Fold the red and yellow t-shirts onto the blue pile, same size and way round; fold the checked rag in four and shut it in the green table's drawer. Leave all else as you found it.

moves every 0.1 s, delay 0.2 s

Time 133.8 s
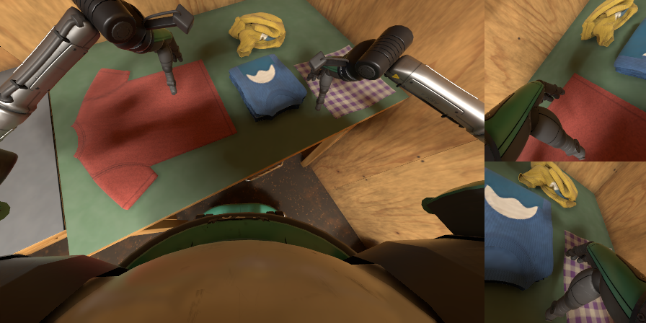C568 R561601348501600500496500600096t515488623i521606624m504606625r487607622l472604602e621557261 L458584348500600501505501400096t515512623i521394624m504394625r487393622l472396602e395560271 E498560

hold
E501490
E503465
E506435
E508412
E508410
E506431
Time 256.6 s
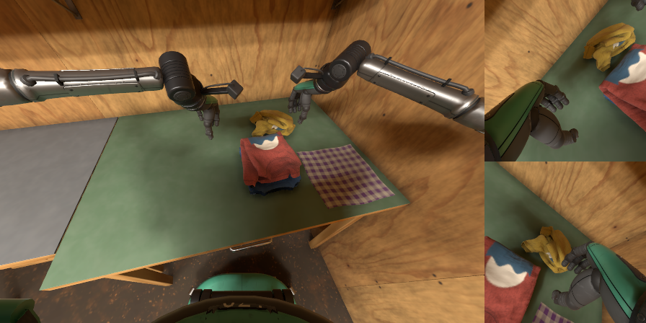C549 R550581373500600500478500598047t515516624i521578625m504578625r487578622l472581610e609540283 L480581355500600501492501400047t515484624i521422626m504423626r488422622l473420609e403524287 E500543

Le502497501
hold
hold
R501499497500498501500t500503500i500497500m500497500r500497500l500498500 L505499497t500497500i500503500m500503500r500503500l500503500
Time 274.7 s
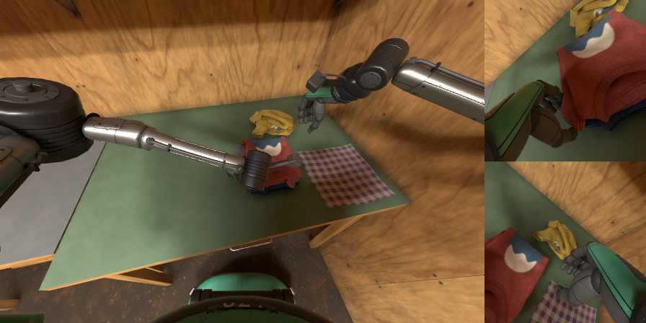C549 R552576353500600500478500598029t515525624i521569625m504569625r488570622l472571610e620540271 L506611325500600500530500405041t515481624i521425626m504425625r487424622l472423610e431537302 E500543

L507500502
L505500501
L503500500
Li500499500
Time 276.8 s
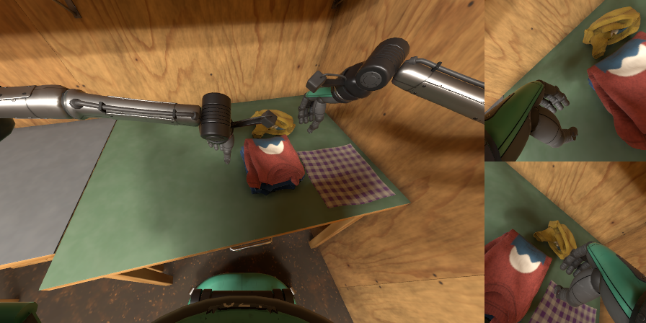C549 R552576353500600500478500598029t515525624i521569625m504569625r488570622l472571610e620539271 L490589338500600500517500401041t515481624i521425626m504425625r487424622l472423610e413526294 E500543

L492485523501507500500
L494488520501506500500
L496491515500505500500
L498495508
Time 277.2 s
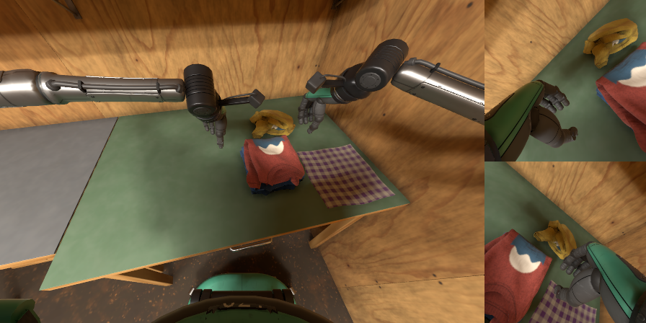C549 R552576353500600500478500598029t515525624i521569625m504569625r488570622l472571610e620540271 L486582348499600500505500400041t515481624i521425626m504425625r487424622l472423610e409523292 E500543

hold
hold
hold
hold
hold
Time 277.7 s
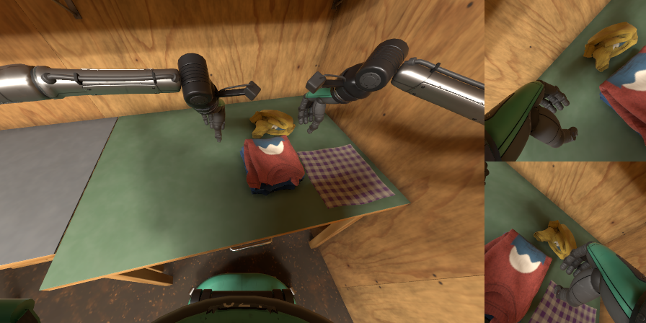C549 R552576353500600500478500598029t515525624i521569625m504569625r488570622l472571610e619540271 L486581351499600500502500400041t515481624i521425626m504425625r487424622l472423610e408523291 E500543

B505501497
B514503493
B523504489
B527505488
B527505488
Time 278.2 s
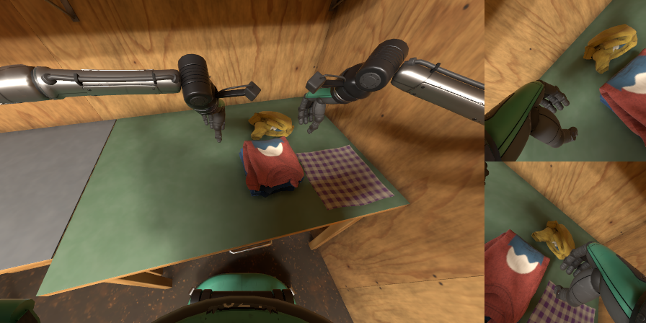C548 R552575353500600501478499598029t515525624i521569625m504569625r488570622l472571610e619540272 L486580351499600500502500400041t515481624i521425626m504425625r487424622l472423610e408523291 E500543

R500500500 B521504490
B512502494
hold
hold
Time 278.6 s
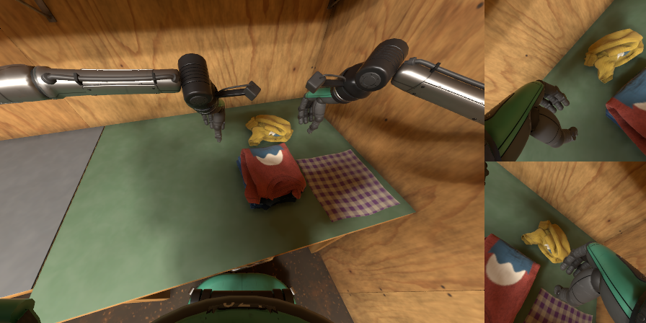C549 R552576352500600500478500598029t515525624i521569625m504569625r488570622l472571610e620539269 L486581351499600499502499400041t515481624i521425626m504425625r487424622l472423610e408523289 E500543

hold
hold
L500501503
L502500506500502500500t500503500i500498500m500497500r500497500l500497500
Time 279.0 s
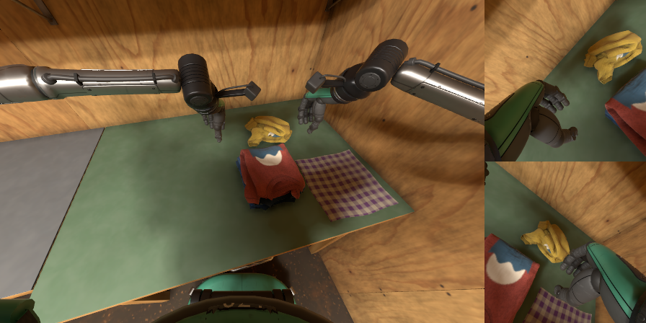C548 R552576353500600500478500598029t515525624i521569625m504569625r488570622l472571610e619540272 L486581351499600500502500400041t515481624i521425626m504425625r487424622l472423610e408523292 E500543

L506499511500505500500
L509500517500508500500
L511502523500509499500
L512503528500511499500
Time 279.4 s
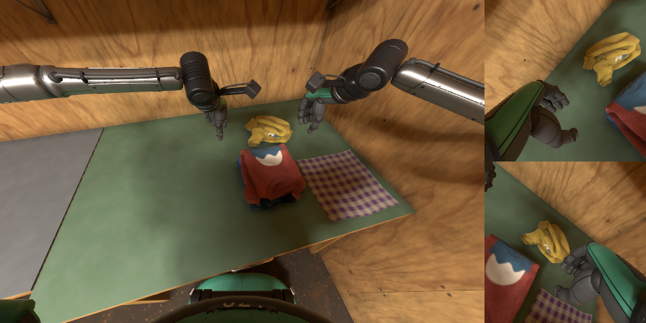C549 R552576353500600500478500598029t515525624i521569625m504569625r488570622l472571610e620540271 L487581354499600500498500400046t515483624i521423626m504422625r487422622l473420610e409523292 E500543

L513504529501512499500
L515505528501512499500e517504509
L515505527501512499500
L515506526501510500500
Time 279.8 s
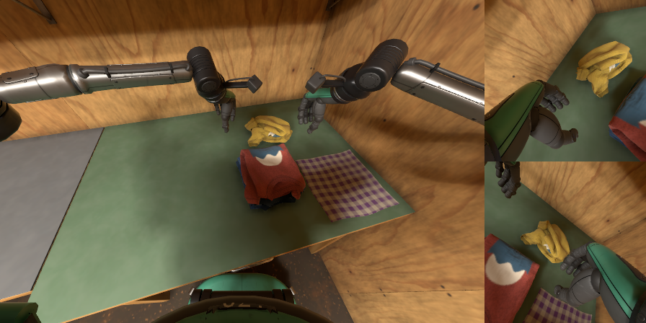C549 R552576353500600500478500598029t515525624i521569625m504569625r488570622l472571610e619540271 L492582365500600499482499402046t515484624i521423626m504422625r487422622l473420610e414526295 E500543

L516508525501508500500
L516511525500507499500
L516514524500507499500
L516517523501507500500
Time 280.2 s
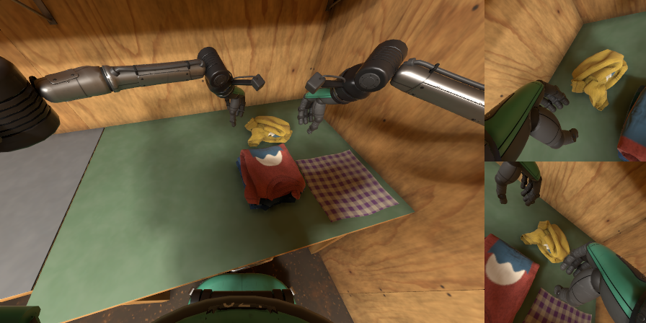C549 R552576353500600500478500598029t515525624i521569625m504569625r488570622l472571610e619540271 L499585376499600499468499405046t515484624i521423626m504422625r487422622l473420610e423528299 E500543

L517518522501507500500
L516519520501506500500
L515519518501505500500
L512515514501504499500
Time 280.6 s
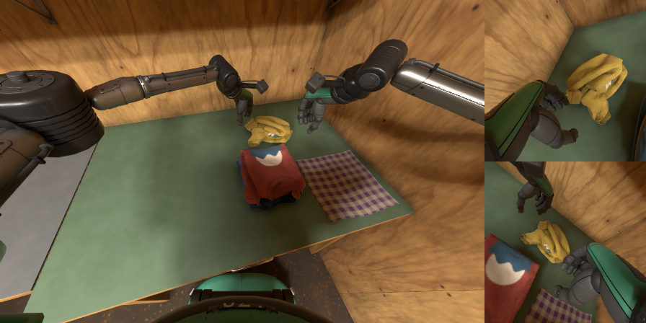C549 R552576353500600500478500598029t515525624i521569625m504569625r488570622l472571610e619540271 L505593386500600499459499409046t515484624i521423626m504422625r487422622l473420610e435534303 E500543

L509512510501503499500
L504507505501502500500
L502502502
hold
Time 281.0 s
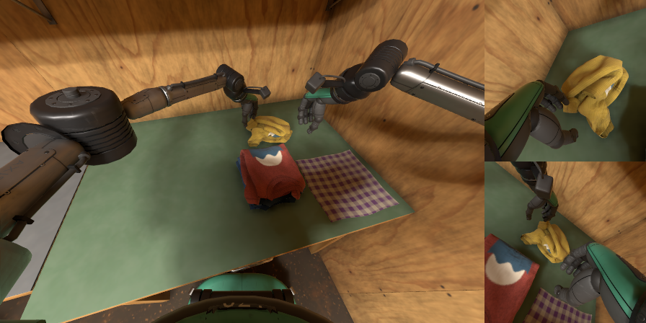C549 R552576353500600500478500598029t515525624i521569625m504569625r488570622l472571610e619540271 L510599391500600499454499411046t515484624i521423626m504422625r487422622l473420610e446540303 E500543

hold
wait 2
L500499499
hold
hold
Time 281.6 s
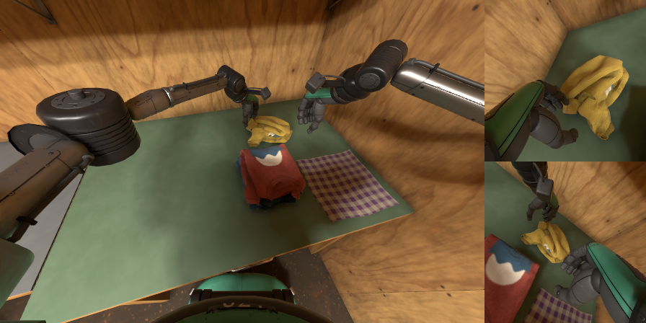C549 R552576353500600500478500598029t515525624i521569625m504569625r488570622l472571610e619540271 L510599391500600500454500411046t515484624i521423626m504422625r487422622l473420610e447540303 E500543

hold
L501504496
L502508492500501500500
L503514489500502500500e493502500
L504518488500503500500
